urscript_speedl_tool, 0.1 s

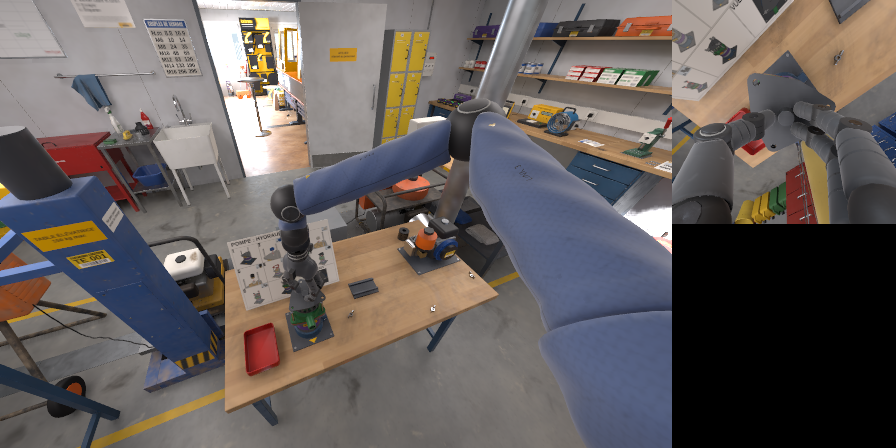R -110 659 443, 0 100 -1, 92 -1 -38, 22, tips 0 -23 176, 15 22 178, -15 21 178. Base. Camera 882, 0 64 77, 100 0 0

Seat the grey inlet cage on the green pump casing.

speedl(in_tool([0.000, 0.000, 0.000, 0.00, 0.00, 0.00]), a=5)
rq_move(231)
set_thumb([0.000, 0.014, 0.000])
set_index([0.000, -0.022, 0.000])
set_middle([0.000, -0.017, 0.000])
set_base([0.000, 0.000, 0.00])
